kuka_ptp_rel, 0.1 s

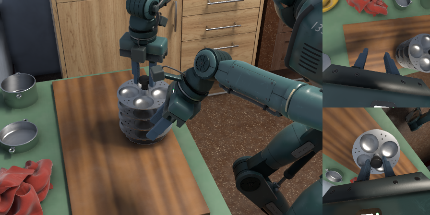R joints 117 -3 -121 56 -49 82 161, 539 16 967, 0 0 -100, -92 39 0, 32. L joints 121 54 -115 113 -100 60 51, 528 212 970, 56 -12 -82, -21 -98 -1, 44. Torso joints 297. Base. Camera 581 986 1611, -7 -79 -60, -100 9 0

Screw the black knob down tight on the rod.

R: PTP_REL {A1 -0.62, A2 0.54, A3 1.61, A4 0.40, A5 -1.70, A6 0.57, A7 -10.51}
R: GRIP(40.3)
